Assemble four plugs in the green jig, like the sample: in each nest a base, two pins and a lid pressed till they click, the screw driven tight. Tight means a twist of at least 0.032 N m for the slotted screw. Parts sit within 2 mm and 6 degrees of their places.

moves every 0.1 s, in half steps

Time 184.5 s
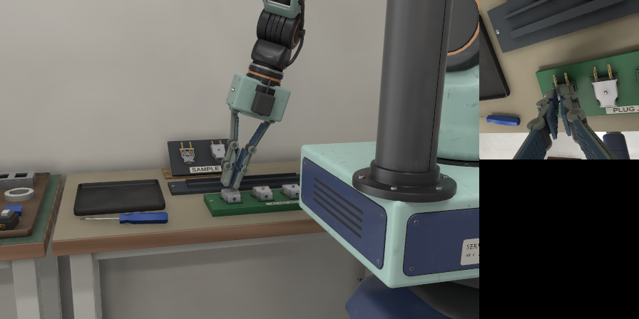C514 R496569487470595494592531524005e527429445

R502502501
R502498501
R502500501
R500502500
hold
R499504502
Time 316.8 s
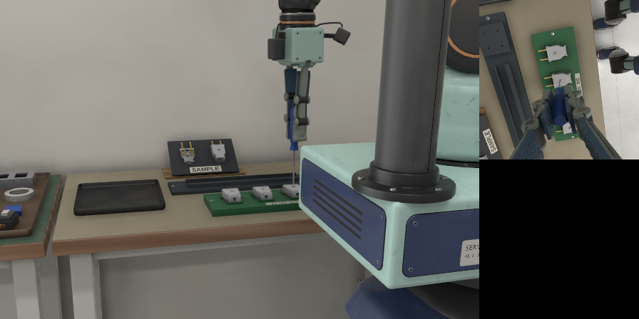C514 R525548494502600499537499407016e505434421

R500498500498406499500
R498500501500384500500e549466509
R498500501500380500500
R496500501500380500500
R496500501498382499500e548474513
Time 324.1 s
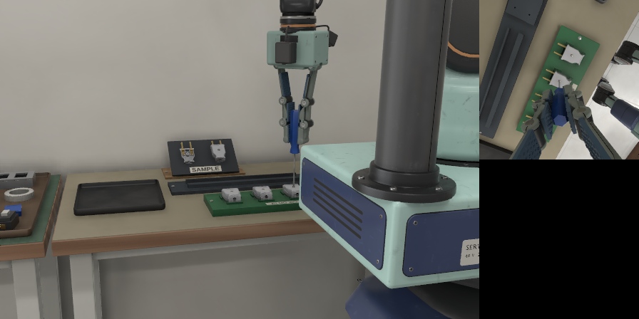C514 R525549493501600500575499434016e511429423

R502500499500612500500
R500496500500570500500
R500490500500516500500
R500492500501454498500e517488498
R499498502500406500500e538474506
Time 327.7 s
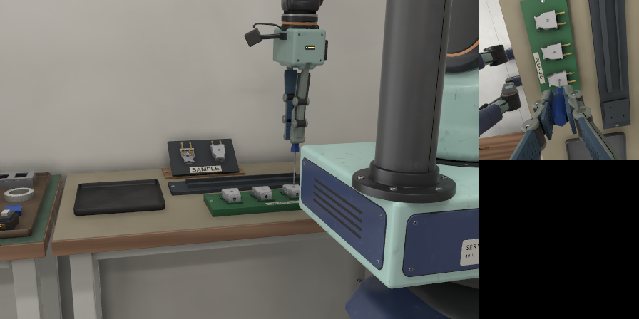C514 R524549492498600501467499594016e538418430

R500504500
R501504504
R500502506500502500500
R499500502500506500500
R499502498500506500500
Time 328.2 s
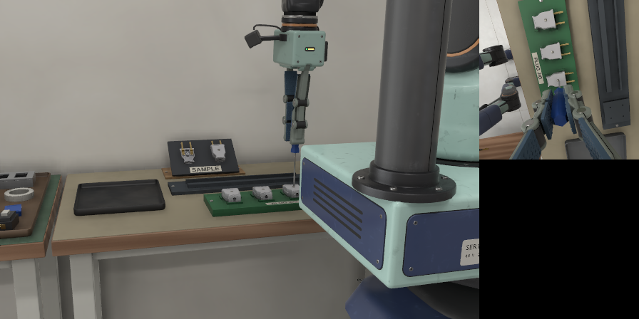C514 R524549493498600501469499595016e537418431

R499502496500504500500
hold
hold
hold
R500500500
R501500502
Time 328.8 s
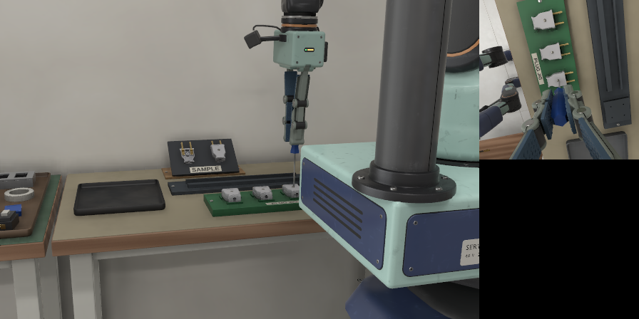C514 R524549493498600501470498595016e537418430

hold
hold
R499496502
R500492500500498500500
R499494496500490500500
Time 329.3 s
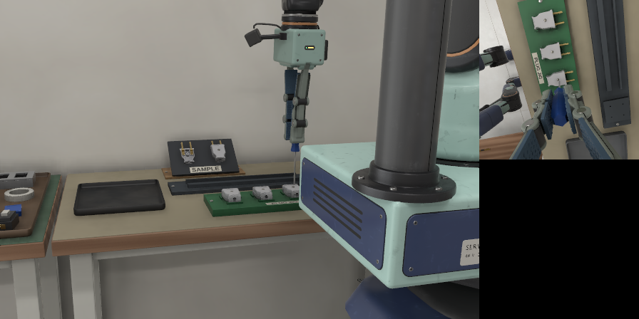C514 R524548493498600501468499595016e537418430

R498500493500480500500
R497504495500484500500
R500504500500492500500
R501502504
R500502506500504500500
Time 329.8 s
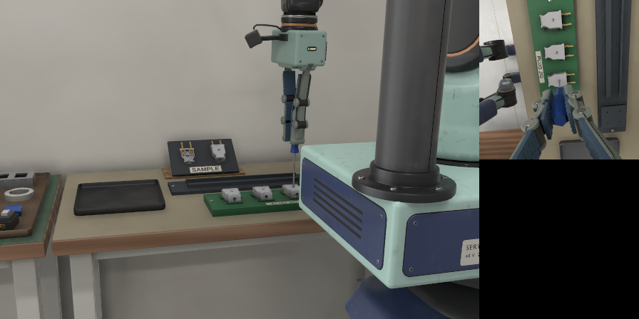C514 R524549493498600500459499591016e538418431

R499502502500514500500e490504497
R501502498500520500500
R501502496500514500500
R501502498500506500500
hold
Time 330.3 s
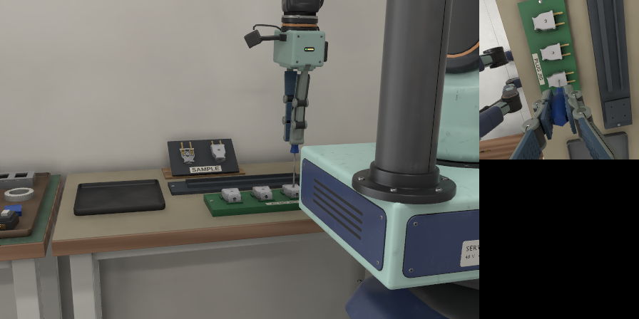C514 R524549493498600501470498595016e537419430

hold
hold
R502500501
hold
hold
R499496502
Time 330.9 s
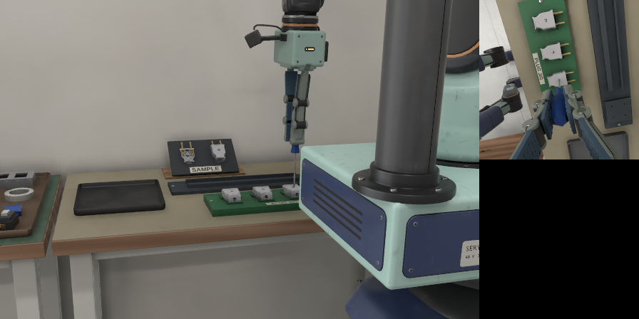C514 R524549493498600501470499595016e537419430

R499494502
R499496498500504500500
R497500495500508500500
R499502498
R500504500500500500500
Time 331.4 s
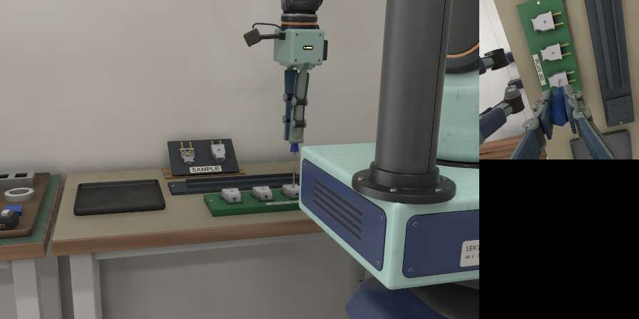C514 R524549492498600501473499596016e537418429

R501504504
R500502506
R499500502500498500500
R499502496500494500500
R499502496500494500500
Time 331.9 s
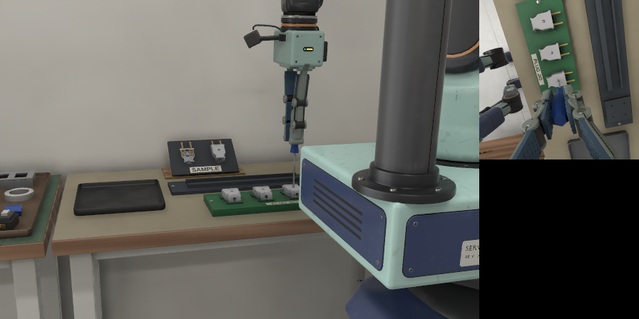C514 R524549493498600501471498596016e537419430

hold
hold
R502500501
R503500503498500501500
hold
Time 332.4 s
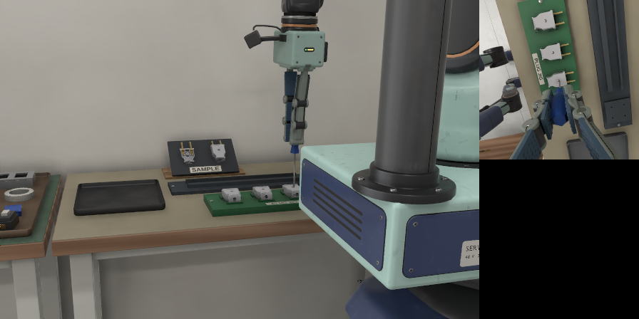C514 R524549493498600500470499595016e537419430

hold
R499496502
R500490500
R499480498
R499474496
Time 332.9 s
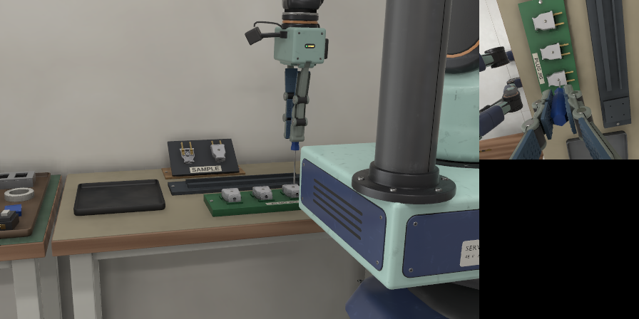C514 R524547493498600500470499595016e538418429

R499482496
hold
hold
R499510502498532499500
R499518502498560499500
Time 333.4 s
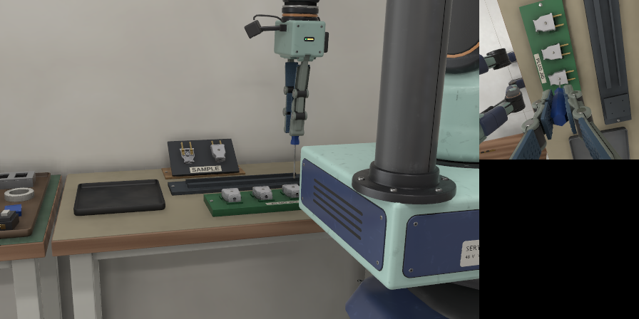C514 R524546493498600500478500598016e538418428

R499518502500544500500
R500512500
R500508500
R500506500500500500500
hold
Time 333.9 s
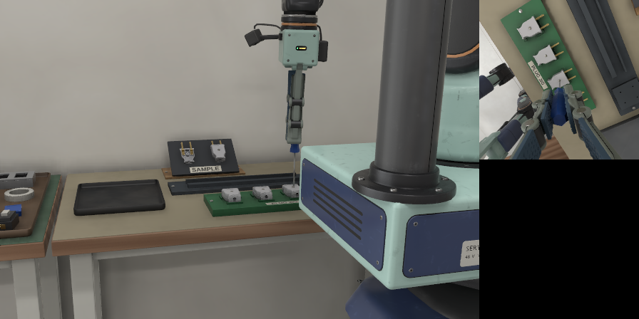C514 R524549493498600500498500600016e536419430

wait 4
R500502500
hold
hold
hold
R500502500
hold
hold
R500500500
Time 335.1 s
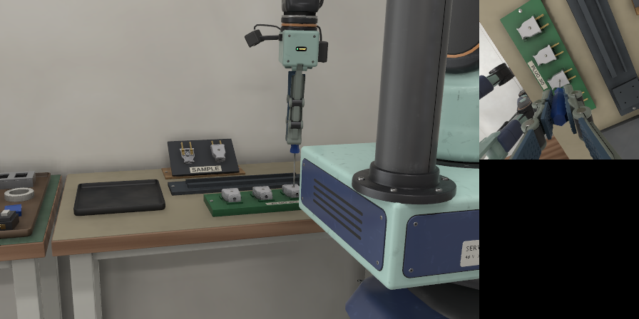C514 R524549493498600500498500600016e536419430

R500498500500496500500
R501498498500468500500e502498501
R499500496500442500500
R499502498500442500500
R500502500500456500500
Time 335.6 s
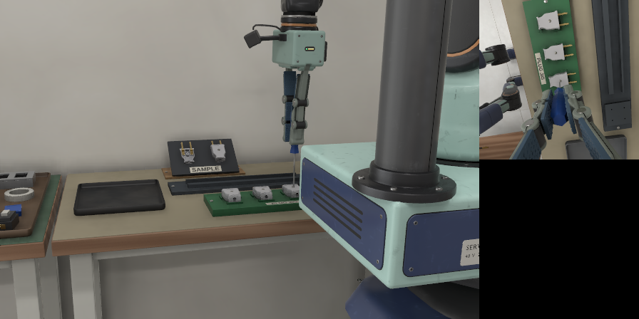C514 R524549492498600499462500593016e537419430

R501502504
R500502506
hold
R499504498
hold
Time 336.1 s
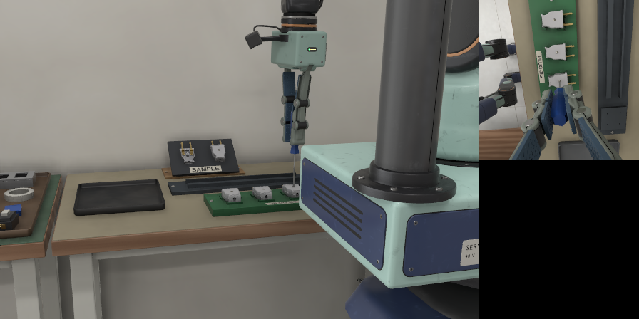C514 R524549493498600499457500590016e537419432

hold
hold
R502502501499550502500
R501502502499600502500e477506492
R501502502500618500500
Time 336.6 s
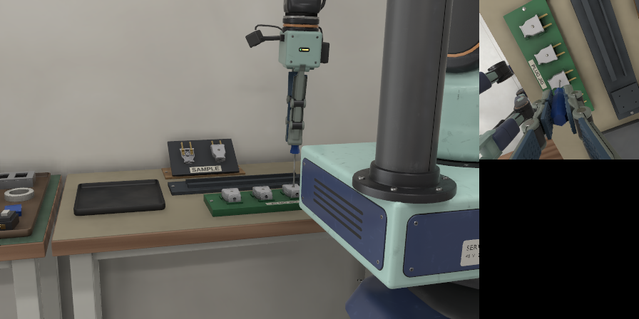C514 R524549493497600500503500600016e536419430

R499502502501620498500
R501502502501622498500
R501502502500622500500e458512487
R501502502500620500500
R502502501501620498500
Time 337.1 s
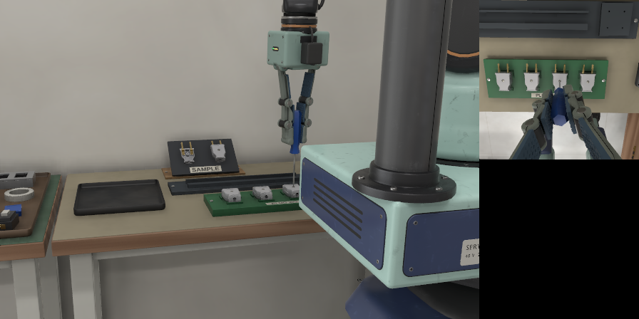C514 R524549493499600502591500541016e526421427

R504502501501620498500e450522485
R504502501500622500500
R502502501500622500500e442530485
R502502501501620498500
R502502499501620498500
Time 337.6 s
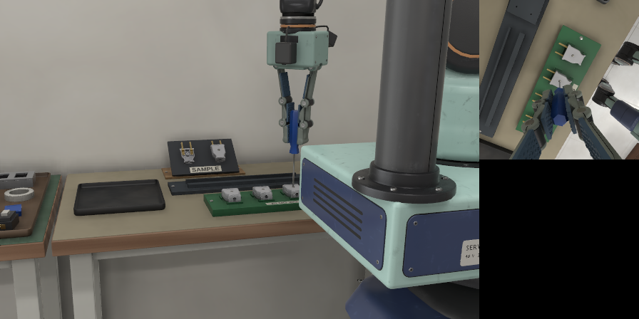C514 R525550494501600501576500435016e513428423

R502500499502610499500
R502496501502570501500e466524489
R500492500500518500500
R499494502500454500500
R498498501498404499500
